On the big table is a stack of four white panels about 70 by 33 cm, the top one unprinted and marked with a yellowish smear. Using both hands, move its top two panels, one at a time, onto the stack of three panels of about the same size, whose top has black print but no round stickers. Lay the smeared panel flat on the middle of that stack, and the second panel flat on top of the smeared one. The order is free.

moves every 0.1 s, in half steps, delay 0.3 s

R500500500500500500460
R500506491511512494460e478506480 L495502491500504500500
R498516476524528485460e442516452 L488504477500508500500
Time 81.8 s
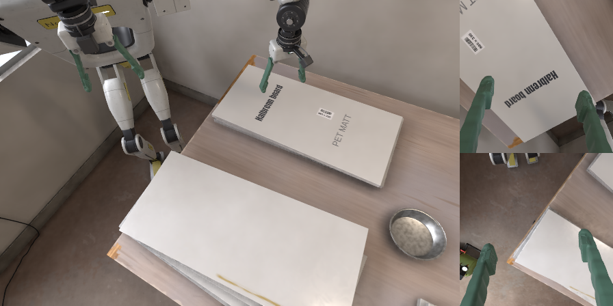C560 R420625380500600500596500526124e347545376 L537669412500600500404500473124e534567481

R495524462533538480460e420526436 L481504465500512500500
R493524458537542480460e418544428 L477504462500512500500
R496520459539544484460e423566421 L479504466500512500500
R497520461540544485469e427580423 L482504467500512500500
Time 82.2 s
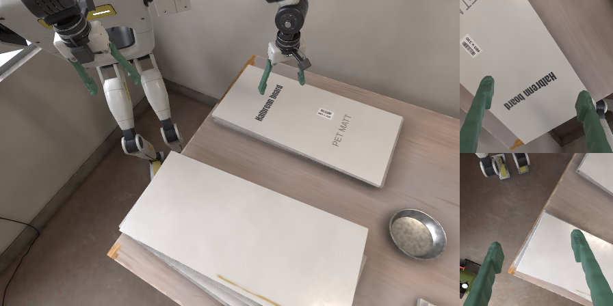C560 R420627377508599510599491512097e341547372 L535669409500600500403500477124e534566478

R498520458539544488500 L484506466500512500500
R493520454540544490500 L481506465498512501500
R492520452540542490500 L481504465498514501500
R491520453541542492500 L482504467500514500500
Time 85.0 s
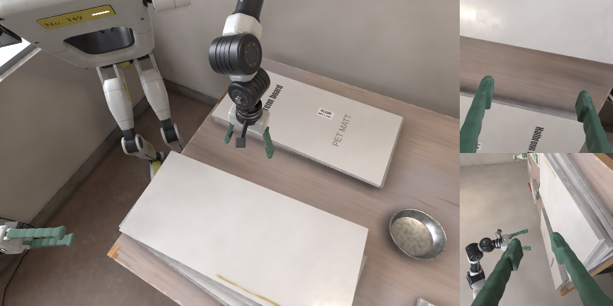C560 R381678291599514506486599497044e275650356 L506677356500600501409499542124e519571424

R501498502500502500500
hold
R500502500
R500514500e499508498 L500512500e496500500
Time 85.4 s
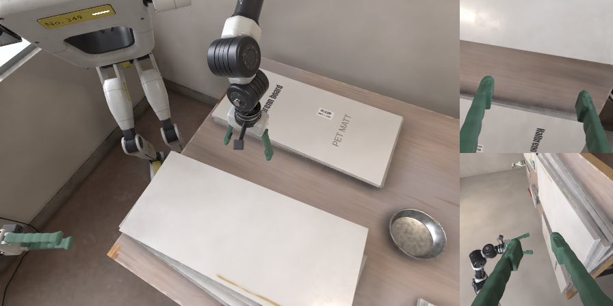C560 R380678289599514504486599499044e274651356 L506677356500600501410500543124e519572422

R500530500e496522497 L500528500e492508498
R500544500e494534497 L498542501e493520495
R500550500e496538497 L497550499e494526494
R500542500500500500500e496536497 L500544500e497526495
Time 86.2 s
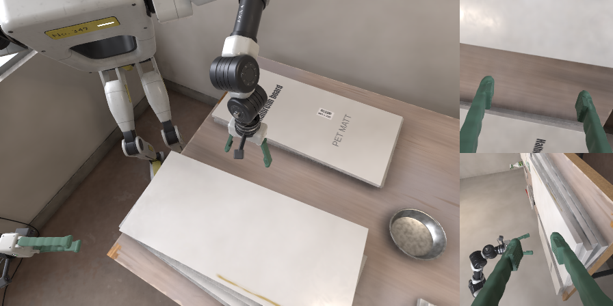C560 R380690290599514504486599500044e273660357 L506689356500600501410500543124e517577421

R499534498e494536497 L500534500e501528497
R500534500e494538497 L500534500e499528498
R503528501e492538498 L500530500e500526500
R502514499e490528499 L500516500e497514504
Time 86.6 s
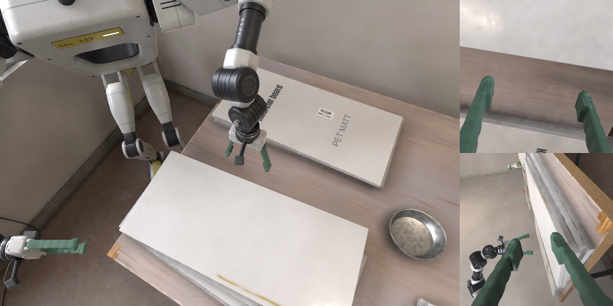C560 R380699289599514503486599500044e272668356 L506697356500600501410500543124e517583420

L502502499
hold
hold
L498504501500500500500
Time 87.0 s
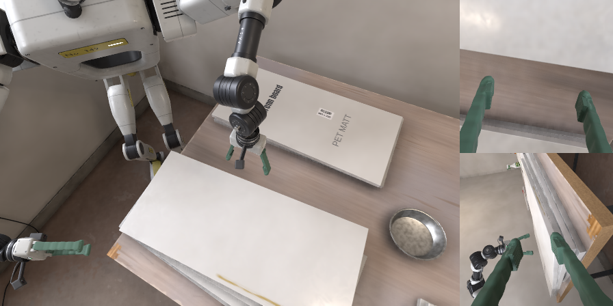C560 R381704289599514503486599500044e270676356 L506702356500600500410500543124e517588420

R500502500
R500506500 L500516500e508516498
R505512502 L497542499e520544491
R510520501 L499562498e527564488
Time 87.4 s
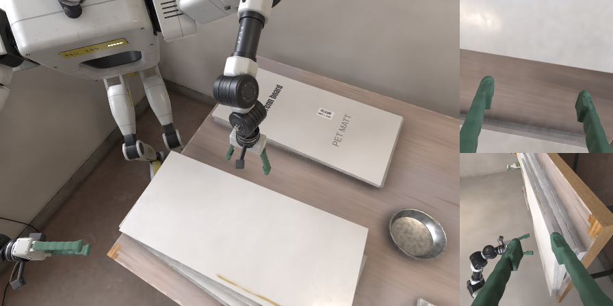C560 R381703289599514503486599500044e270676356 L506702356500600500410500543124e517588420

R511522499 L498568496e525568487
R509522500 L493554488e513558482
R508520502 L486528474e496534475
R507518501 L480510463e486524469
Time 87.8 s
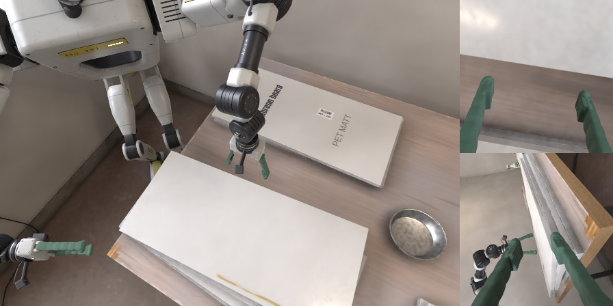C560 R382706290599514503486599500044e271677356 L505712355500600500410500543124e520596419

R507520501 L476504460499498498500e483522468
R509520500498500501500 L474502452e481518469
R509524500 L475500450498498501500e478520467
R508520498 L474500452e481528469
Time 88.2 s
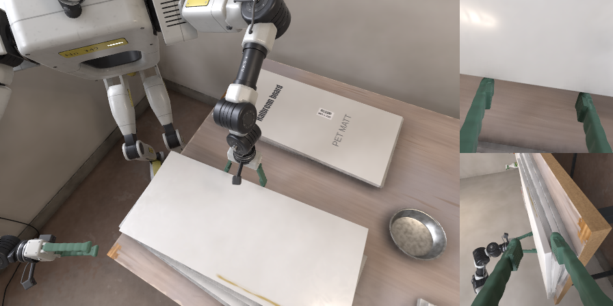C560 R384710290599514503486599500044e273678355 L503717350500600501410500543124e520606413

R506516499 L477500458498500501500e490546473
R506514499 L480500463498500501500e497568477
R504512498500500500500 L486500474e499558485
Le501530497
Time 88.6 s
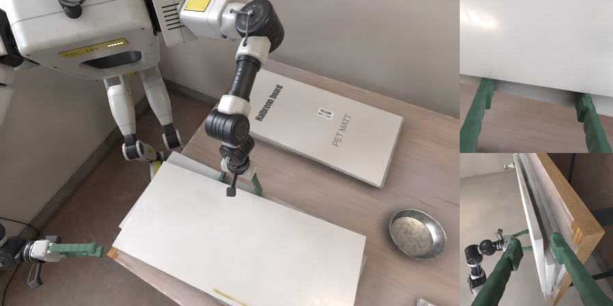C560 R385715290599514504486599499044e276680355 L498718342501600501408500540124e516611407

hold
R500500500
L495500491498502501460
R517502498 L513484507498502501490e512480518
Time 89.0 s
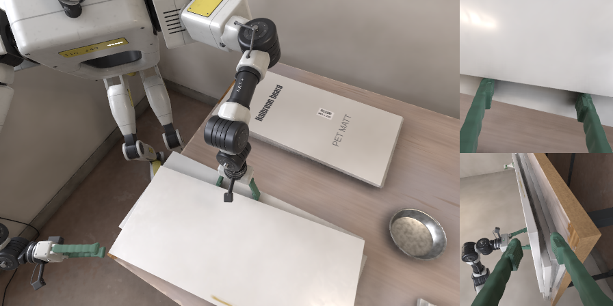C560 R386716290599514504486599499044e277680355 L496718338500600501408500539124e516621404

R544502497 L538460532497502499490e533446544
R559498500 L558452539492506493460e538430561
R558496503 L561458524482512487460e539440568
R556500504 L551472506477514483460e534466559
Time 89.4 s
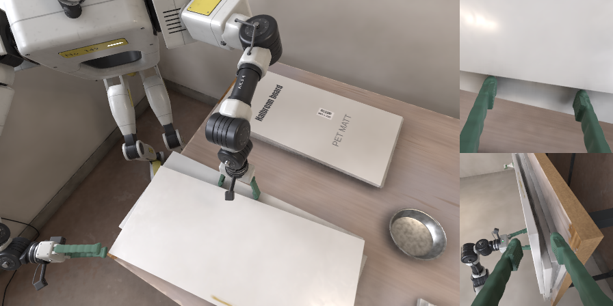C560 R389717290599514504486599499044e278680354 L498715340501600500408501540114e517620405

R555502500500500500460 L543480491474514482460
R540502499500500500460 L538486482473514480460
R518500499500500500460 L536486483473514480460
R503500501500500500460 L533484482473514480465
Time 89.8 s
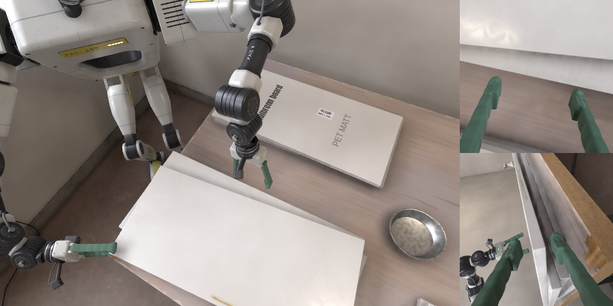C560 R402716290599514504486599499044e287681352 L510707344510598485413516546098e525608418

R498500501500500500470 L533486480473514480500
L534488479473516480500
L533486482473516480500
R500484500501500502500 L533484482473514480500
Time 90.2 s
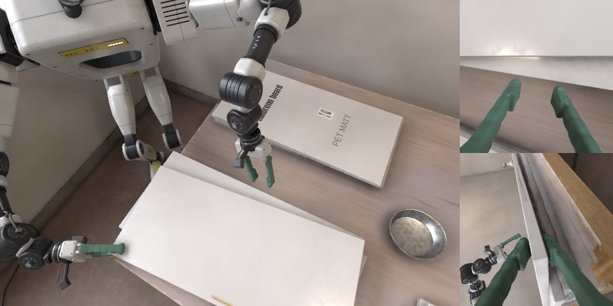C560 R406717290599514504486599499018e291681351 L518704340522591464422538550042e531608428

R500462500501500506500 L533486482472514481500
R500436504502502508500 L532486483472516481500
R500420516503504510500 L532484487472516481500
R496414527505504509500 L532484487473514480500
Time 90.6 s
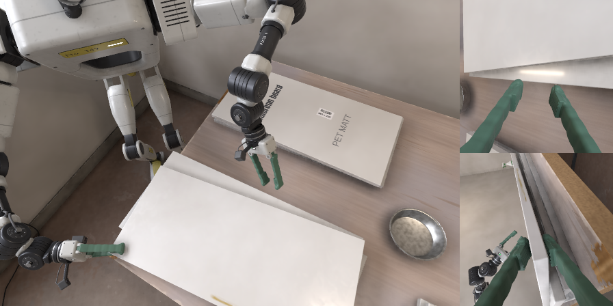C560 R406717290599515504485599500017e291681351 L525701336528580447433556549042e536611437

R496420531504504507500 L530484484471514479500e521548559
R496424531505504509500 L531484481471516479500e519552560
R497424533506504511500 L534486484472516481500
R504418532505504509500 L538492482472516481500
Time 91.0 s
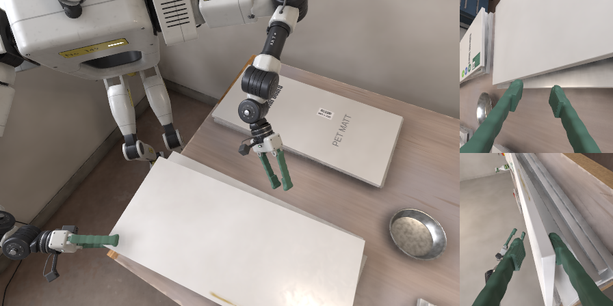C560 R406701294597523502477597504040e283678351 L533698331532561427450576541042e541618448

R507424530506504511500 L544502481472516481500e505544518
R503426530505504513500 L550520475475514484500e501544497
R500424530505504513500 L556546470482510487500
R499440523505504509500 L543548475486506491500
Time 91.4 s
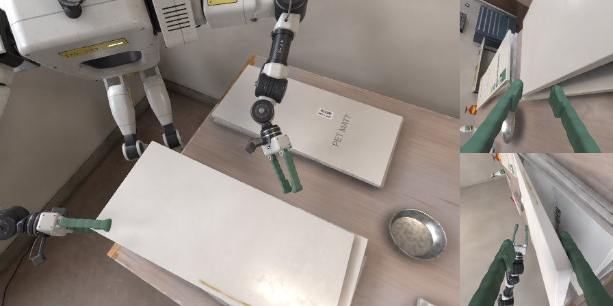C560 R406687301596529499471595508071e277675352 L540696327531540414466589530042e544627458

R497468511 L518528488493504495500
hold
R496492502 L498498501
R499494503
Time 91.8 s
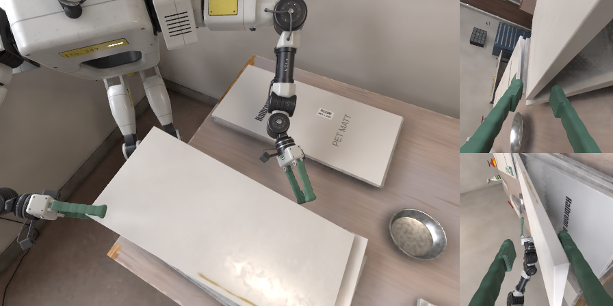C560 R407675306594534497466593512066e275669350 L550703322528528408475594521042e543635453

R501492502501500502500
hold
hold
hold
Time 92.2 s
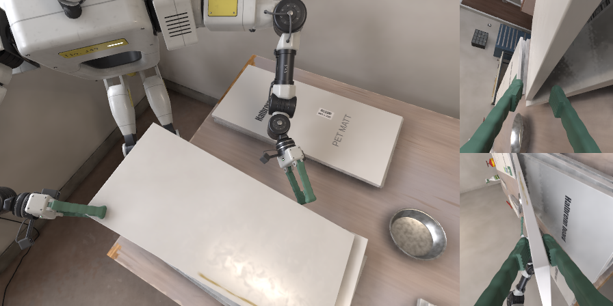C560 R406674306593536497465593513018e276668349 L551704321528527408476595521042e543636453

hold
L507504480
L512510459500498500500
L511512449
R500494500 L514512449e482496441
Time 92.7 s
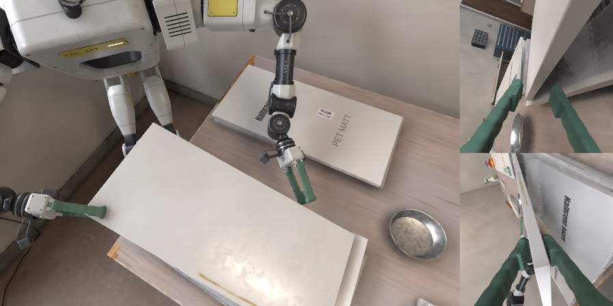C560 R406674306593536497465593513017e276668349 L551705321528527408476595521042e543636452

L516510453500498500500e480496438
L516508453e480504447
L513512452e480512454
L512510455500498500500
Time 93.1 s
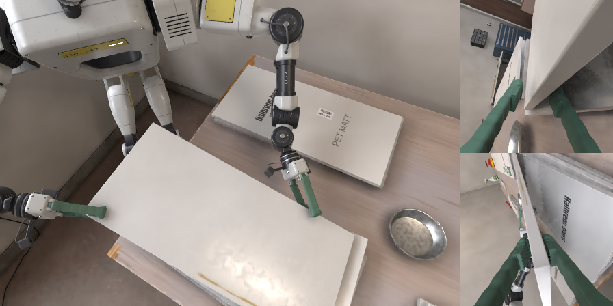C560 R406674306593536497465593513017e276668349 L554707309529527408476595520042e540637441

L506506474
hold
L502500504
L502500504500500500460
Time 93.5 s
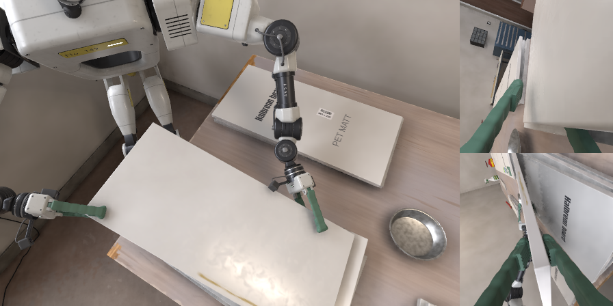C560 R406674306593536497465593513017e276668349 L557710299530527408475595520041e536639430

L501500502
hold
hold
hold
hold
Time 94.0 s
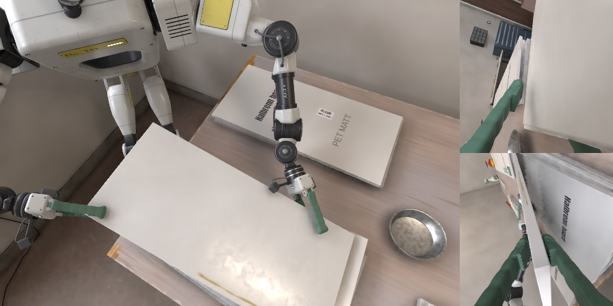C560 R406674306593536497465593513017e276668349 L557710299530527408475595520037e535639429

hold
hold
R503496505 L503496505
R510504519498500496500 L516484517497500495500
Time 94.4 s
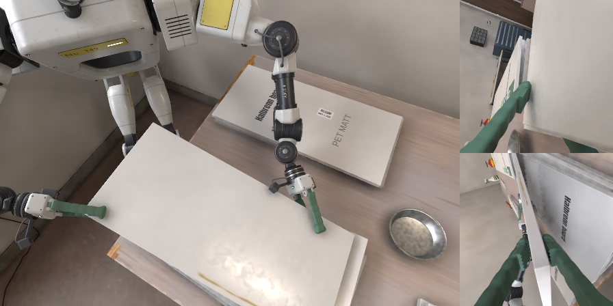C560 R406674306593536497465593513017e276668349 L557710299530527408475595520017e535639429

R518514533495498491500 L528470530495498491500
R521520543493498488500 L533454537493498488500
R517518545492498489500 L532442535491500487500
R521518552492498489500 L534440543491500487500
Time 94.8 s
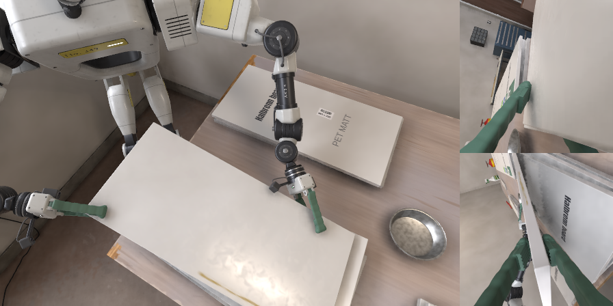C560 R407675307594535497465593512017e275669350 L558710300530527408476595520017e536639431

R531516558493498492500 L541450555493498490500
R546506568495498496500 L550466568494498494500
R551498574 L554480575
R553492578 L554486580
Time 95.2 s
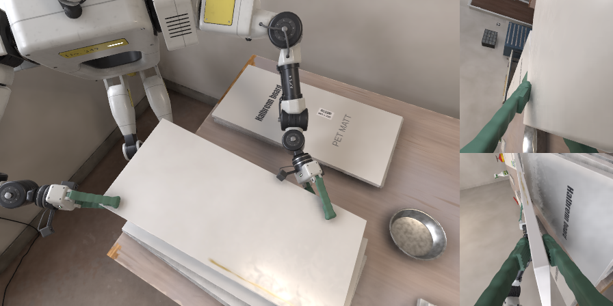C560 R413681316596527496474596508017e275679355 L566703309532520408484597516017e539636439

R551490574 L553486578
R551490574500496500500 L553488578
R552492576 L553488578499496498500
R553492578 L554490580
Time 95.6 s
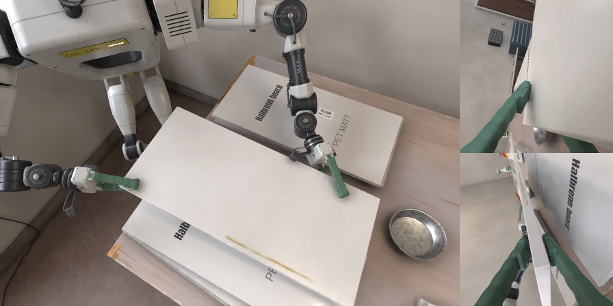C560 R424682331597525495475597506017e281686357 L578700325533518407487598514017e543635453

R553490578 L553490578
R552490576497496499500e557510496 L553490578498496501500
R552490576 L552490579
R552490576500496500500 L553488578
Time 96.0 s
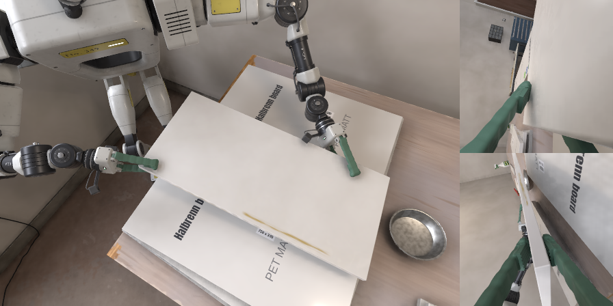C560 R437682347597525496475597507017e292691358 L591700342534518408486598514017e545635467

R552490576500496500500 L553488578
R552492576 L553490578
R552492576 L553492578500496500500
R551488573500496500500 L551494577
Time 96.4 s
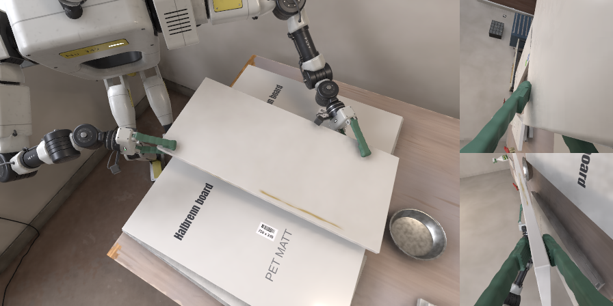C560 R450681363597526496475596507017e306695359 L603700359534518408485598514017e545637480

R550484571501496502500 L549498574501496502500
R545476562501496506500 L541508564503496505500
R540468553503496510500 L534516554504498507500
R537464544503496510500 L528520548503498510500
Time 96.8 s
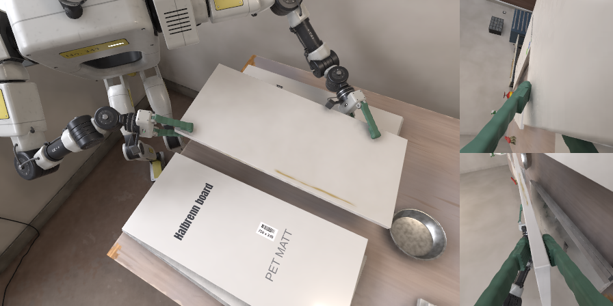C560 R462680379596526497474596507017e322698363 L616700376535519408485598514017e544638488

R532468535503498510500 L523522542505498509500
R520484525502498508500 L515524528503498505500
R509500513 L506526515502498504500
R500504504500498500500 L501516506
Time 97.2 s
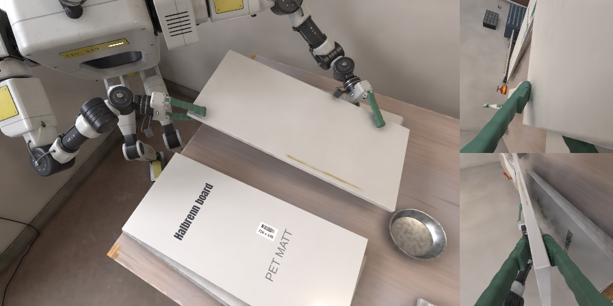C560 R472675391595532499468594509017e340691362 L624705389534524409478596517017e544639487

L498500501
R495494503
hold
L500498500499500498519
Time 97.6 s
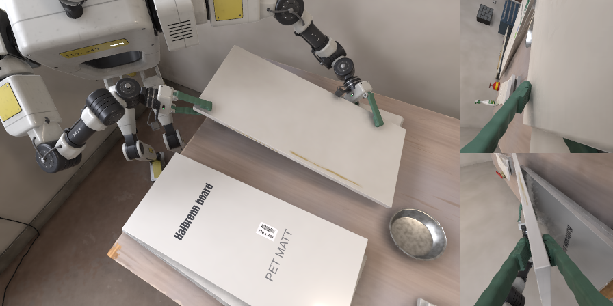C560 R476675394593536500464593511017e346688363 L626711393534527410474595518017e544643481

hold
hold
hold
L499504507503498501500
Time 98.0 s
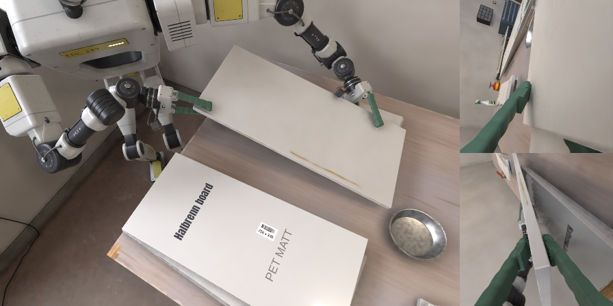C560 R476675394593536500464593511017e346688363 L626711393533527410475595518017e544644480

L503500523504492498500
L508496541504484498500
L509496550504482500500
L508494557506480499500e480496602
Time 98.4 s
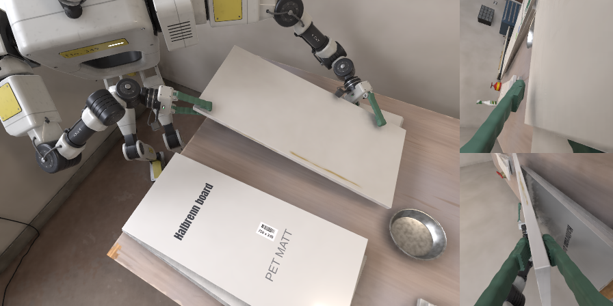C560 R476675394593536500464593511017e346688363 L626710393534526409475595518036e544643480

L510492565505478497500e470506600
L511488571507476496500
R495496503 L513484566505476497500
R490516510497500495500 L522460529504484500500
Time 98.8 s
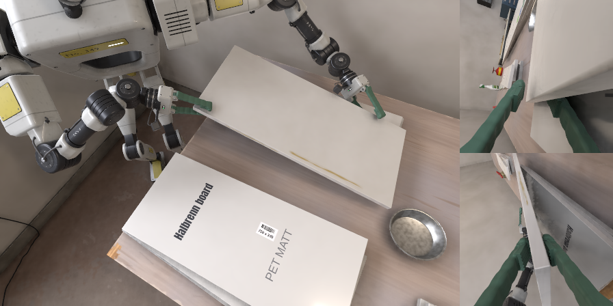C560 R476675394593536500464593511017e346688363 L629710403546528416474595518036e541640498

R482544521495500491500 L533434482
R480560527494502489500e443566533 L529422453503498501500
R481562528494502489500 L514426442
R479564529494502489500 L483448434505498504500
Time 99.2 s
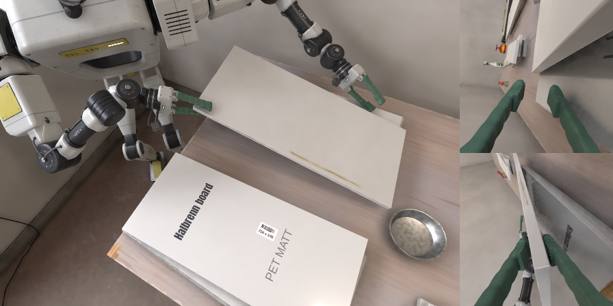C560 R475677395594535500465593510017e344691364 L632705415559530425473595517036e536640513

R480564531494502489500 L452472433507498508500
R481562533495502491500 L433488430507498510500
R484560534495502491500 L427496432509496509500
R487556530495502491500 L425502433509496509500
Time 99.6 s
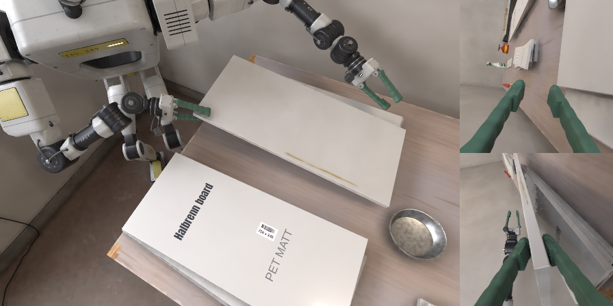C560 R473692400596527497473596507017e332705373 L635691403560533427471594519036e537639510

R490548524495502491500 L425502432507498510500
R492538515 L425502432507498510500
R494528510496500497500 L425502432509498509500
R494526506496500497500 L425502433509498509500
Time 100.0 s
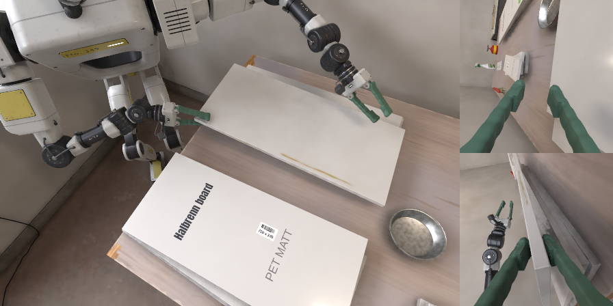C560 R471704406598520494480598504017e325715384 L622690390559541430465591523036e538638507

R496524505496500497520 L425500433510498510500
R496514505 L425502433510498510500
L425500433507498510500
L423504437510498510500
